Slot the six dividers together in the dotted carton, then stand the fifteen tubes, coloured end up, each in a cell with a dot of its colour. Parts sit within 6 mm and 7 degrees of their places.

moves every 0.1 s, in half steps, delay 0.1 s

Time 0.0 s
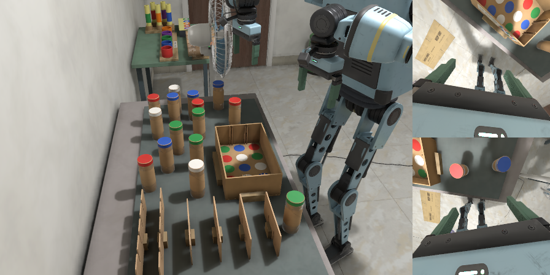C535 R529630553500600501453499588110e525580629 L572627471500600500452500588110e632580425

hold
B501501499
B503504496
B506509491
B509514486
B512518482
B515521479
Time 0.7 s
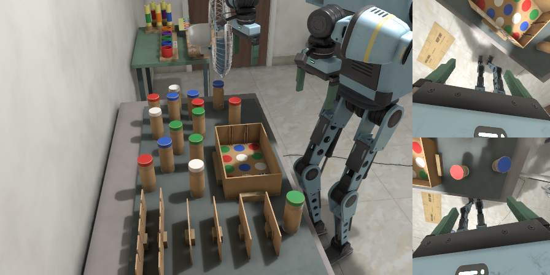C535 R528630552500600501455500589110e526580628 L570627470500600500454500589110e628580421

B518524476
B520527472
B522530469
B524532467
B525534466
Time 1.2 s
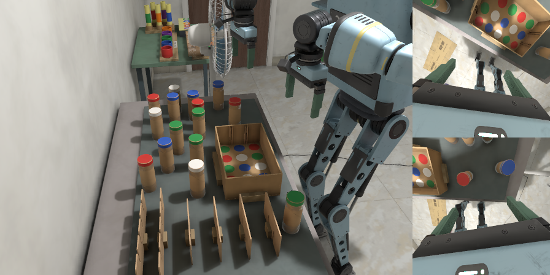C535 R525630545500600501465500594110e531580622 L558627459500600500464500593110e612580405

B526535464
B527536463
B527536463
B526536463
B526535464
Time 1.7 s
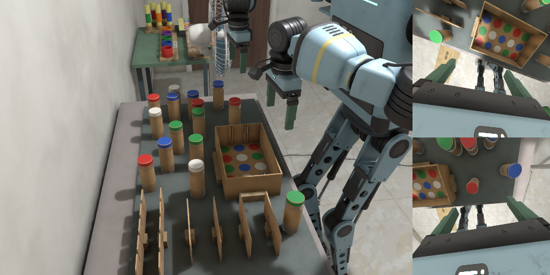C535 R520630537501600501478499598110e536580612 L540627447500600500477500597110e586580386

B525534466
B523532467
B522529469
B520527472
B517524476
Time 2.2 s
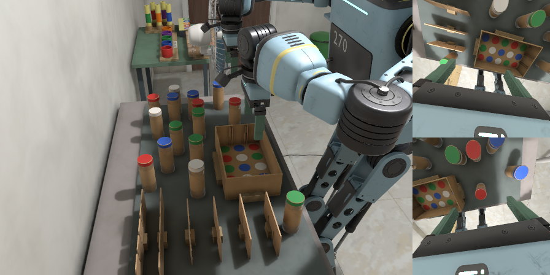C535 R514630530501600501491499600110e540580602 L522628438500600500490500599110e560580372

B515521479
B512517483
B509513487
B506508492
B503504496
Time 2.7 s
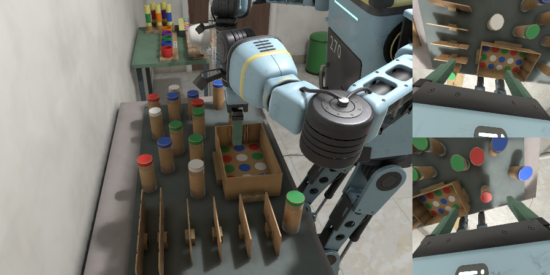C535 R510630526501600501498499600110e542580596 L511628433500600500497500600110e545580365

hold
hold
hold
hold
hold
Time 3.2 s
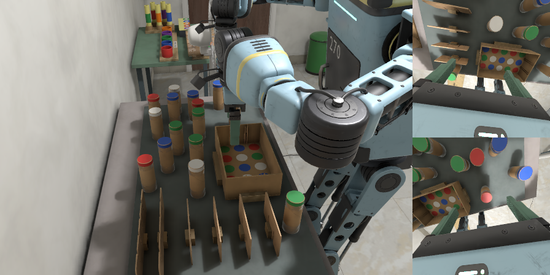C535 R510630526501600501499499600110e542580595 L511627433500600500498500600110e543580364

R500510500500500497500e496520499 L500510500500500497500e496516499
R502530501e487558500 L500530500e486548498
R500550500501500496500e479592500 L500550500501500496500e477578496
R500554500e477602499 L500556500500500497500e475586495
R500548500e482594500 L500548500e479580497
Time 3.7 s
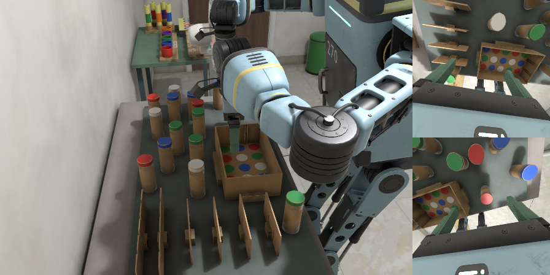C535 R511637526504600501499499600110e539592595 L511635433503600500498500600110e541590364

R500538500e484580500 L500536500e481570497
R500530500500500503500e484572497 L500530500500500503500e483564498
R497522500499500504500e485568495 L500522500499500504500e483558501
R497512500e484560494 L500512500499500504500e482550503
R500498500500500503500e488534492 L499498502e489526504
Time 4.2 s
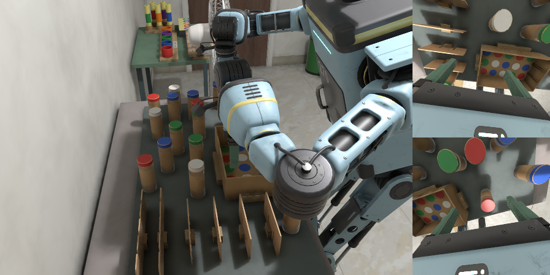C535 R510648526502600500499500600110e535615595 L511645433502600500498500600110e535610364

hold
L500498500
hold
hold
Re500492503
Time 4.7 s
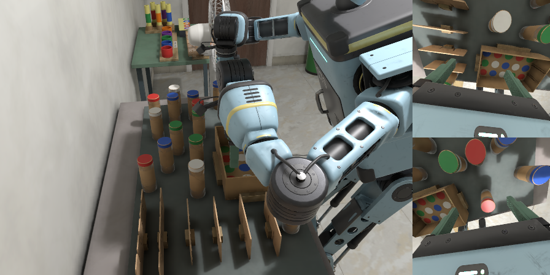C535 R510647526501600501499499600110e533619594 L511645433500600500498500600110e534613364

Re499472510
Re497456516
Re497450516
Re498450514
R498500499e499450510
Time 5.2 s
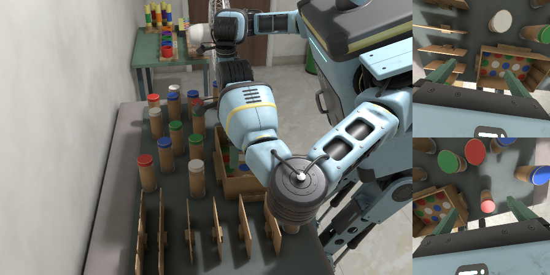C535 R510648526501600501499499600110e533611597 L511645433501600500498500600110e534613364

Re499452507
Re499450507
Re500456506
hold
hold
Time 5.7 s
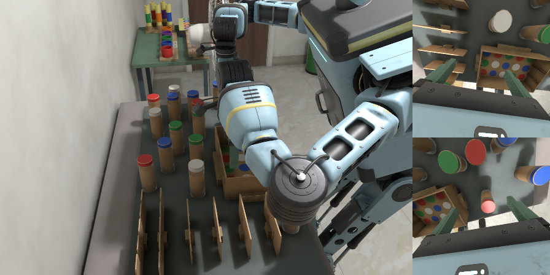C535 R510648526501600501499499600110e533598599 L511645433501600500498500600110e534613364

hold
hold
B499500500
B492500500
B483500500
B480500500
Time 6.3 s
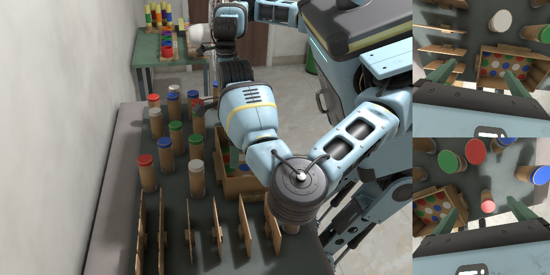C535 R511648526501600501499499600110e534597599 L511645433501600500498500600110e535613364

B487500500
hold
hold
hold
hold
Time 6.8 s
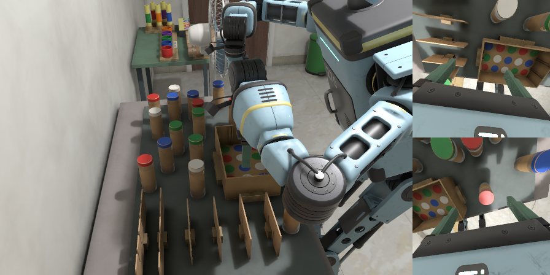C535 R518648526501600501499499600110e540597599 L518645433500600500498500600110e541613364

hold
hold
hold
hold
hold
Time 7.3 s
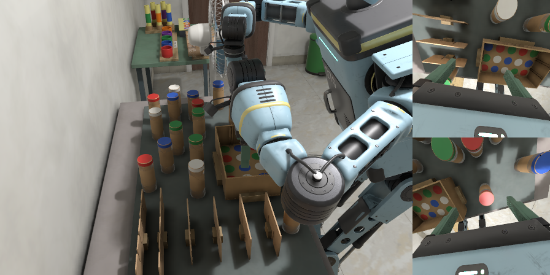C535 R517648526501600501499499600110e539597599 L517645433500600500498500600110e541613364

R502490504 L488494492500486500460e501484493
R502480513 L472488484500470500460e503466484
R508480533 L455490472500454500460e506452481
R512484553500500503500 L443494465500440500460e507448482
R513496559 L436496461500434500460e505464488
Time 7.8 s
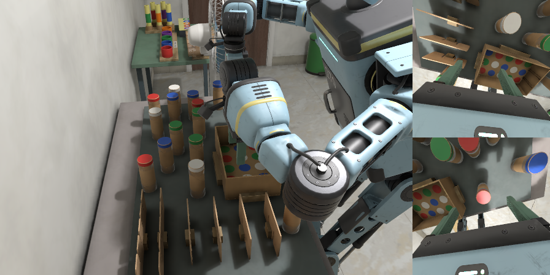C535 R518645529501600501499499600110e542595602 L511644430501600500477500597075e541606362

R511508552 L435498460500434500460
R507516532 L433500461500434500460
R501514514 L433498461500434503473
R500514506 L436500461500436503500
R500510500 L436502461500436500500
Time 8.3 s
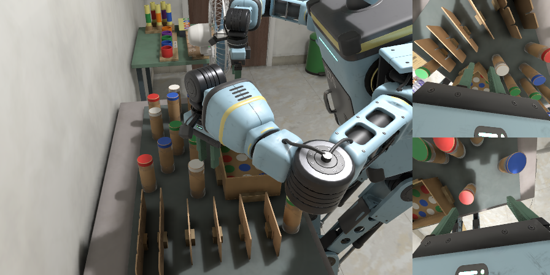C535 R520646540500600500499500600110e552596610 L495643420501600500428501569032e541602361

L436504461500436500500
L436506461499436502500
L436510461499434502500
L438516462499438502500
L441530465500462500500
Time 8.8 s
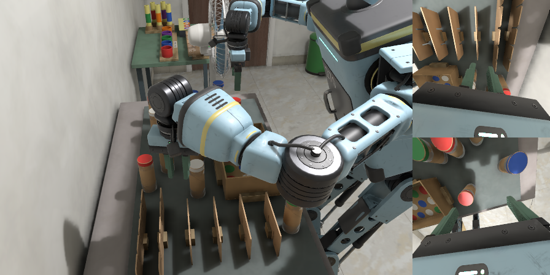C535 R520648540500600501499499600110e552597610 L475645408501600500400501507026e537602365

L445542469
L464544480500500503500
L487536491
L497524497
L500514500500500500500
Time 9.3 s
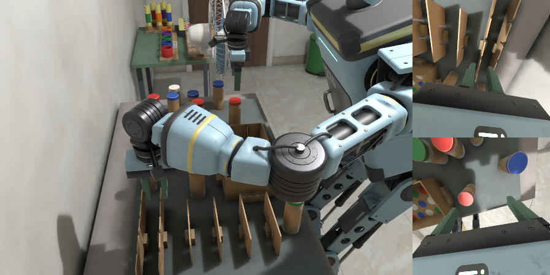C535 R520648540500600501499499600110e552597610 L464654402500600500401500490026e534605370

hold
hold
L500500500
hold
L498502499
L500510494
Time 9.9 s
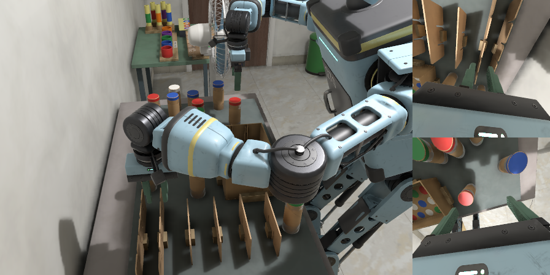C535 R520647540500600501499499600110e552597610 L464656401500600500401500490026e534605371

L502524489
L503542479499500502500
L505556473
L504560477
L502556486
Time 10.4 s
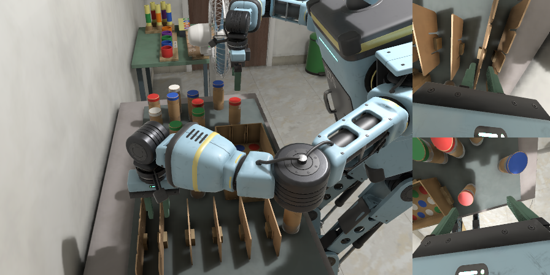C535 R520647540500600501499499600110e552597610 L465666396500600499401500490026e536609369

L500542494
L500530497
L500516500
hold
hold
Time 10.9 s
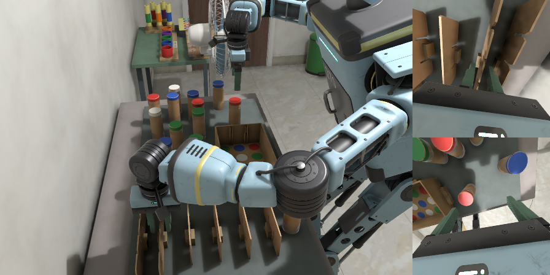C535 R520647540500600501499499600110e552597610 L465675395500600500401500490026e537613369

hold
L500500500500500500474
hold
hold
hold
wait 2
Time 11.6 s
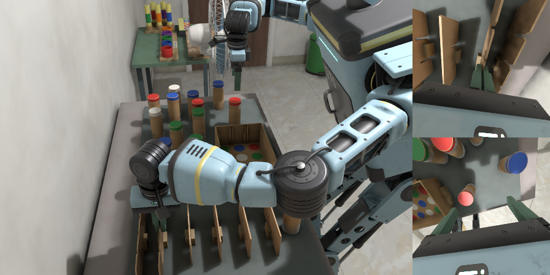C535 R520647540500600501499499600110e552597610 L465675395500600500401500490002e537613369

L500490500
L500474500
L500450500
L502422501
L508404509
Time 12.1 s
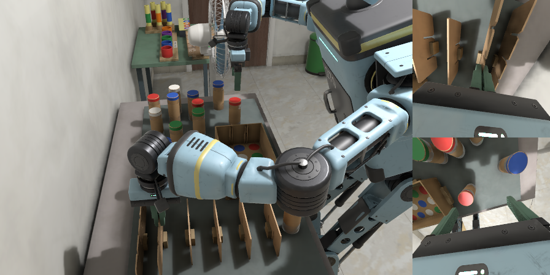C535 R520647540500600501499499600110e552597610 L465667395499600500401499490002e537611368

L522402524
L539416541
L553436558
L562454569
L568468574e502488494
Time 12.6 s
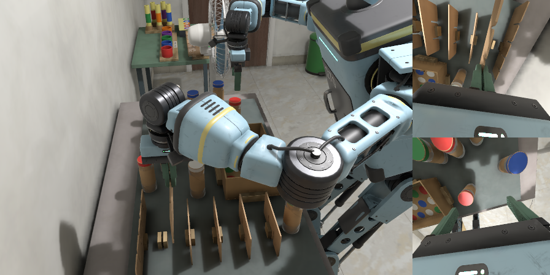C535 R520648540500600501499499600110e552597610 L474645406499600499401499490002e538602365

L571478580
L573488581
L571492583e490484512
L571498583500500497500e486480517
L571500583
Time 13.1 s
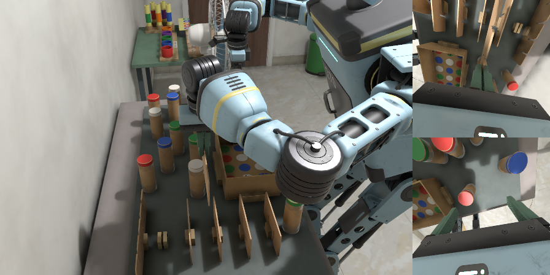C535 R520647540500600501499499600110e552597610 L494639427499600499401499490002e537600365

L573502581
L573502581
L571502583e471478543
L570504581e470474548
L571508580e469492558
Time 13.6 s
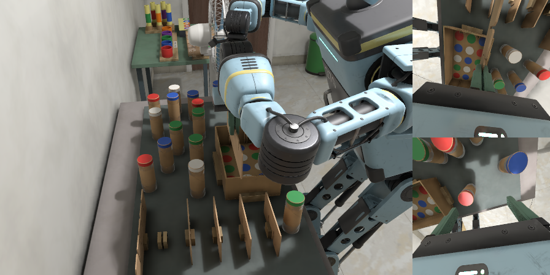C535 R520647540500600501499499600110e552597610 L514640450499600499401499490002e531597375

L568520574
L557530565
L540536548
L520534525
L508528509
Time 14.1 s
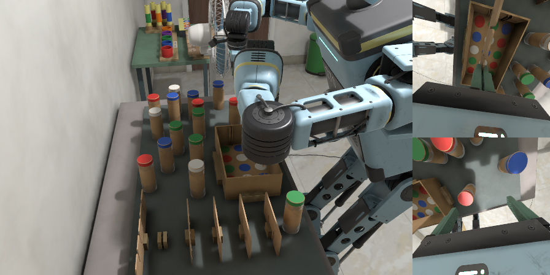C535 R520648540500600501499499600110e552597610 L530647467500600500401500490002e524599390

L502518501
L500508500
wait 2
L498500499
hold
L499506502
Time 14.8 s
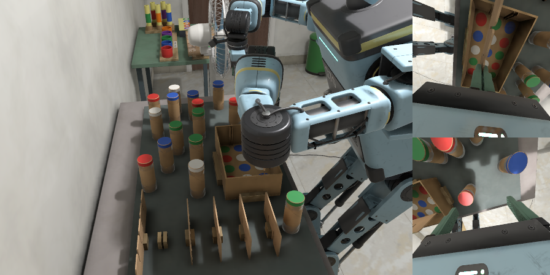C535 R520647540500600501499499600110e552597610 L530650467500600500401500490002e524602391

L498514506
L498522506
L497530503
L499542502
L500556500
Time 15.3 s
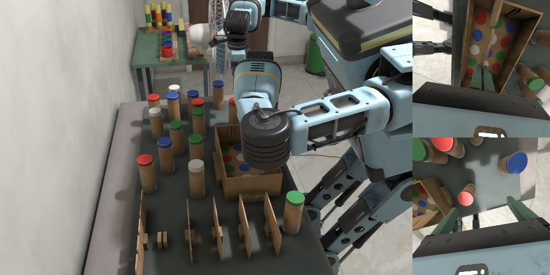C535 R520647540500600501499499600110e552597610 L530655468500600500401500490002e524604392

L500564500
L498564499
L498552499
L500538500
L500522500
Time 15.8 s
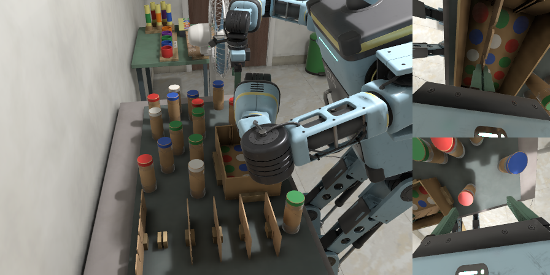C535 R520648540500600501499499600110e552597610 L530670468500600500401500490002e525613392

L500508500
hold
hold
L500500500500500500524
hold
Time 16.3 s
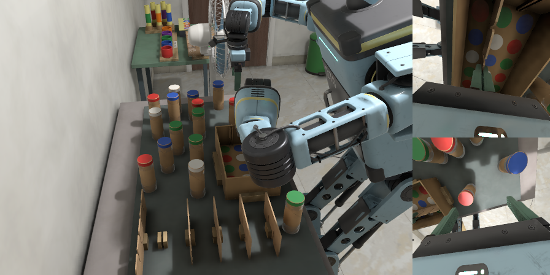C535 R520647540500600501499499600110e552597610 L530674468500600500401500490002e526615391

hold
hold
L500492500
L500476500
L500454500
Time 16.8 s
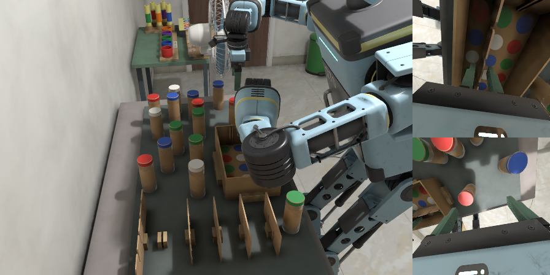C535 R520648540500600501499499600110e552597610 L530673468500600500401500490026e526615391

L498432499e490456499
L486426485
L463438466
L442458448
L429476436
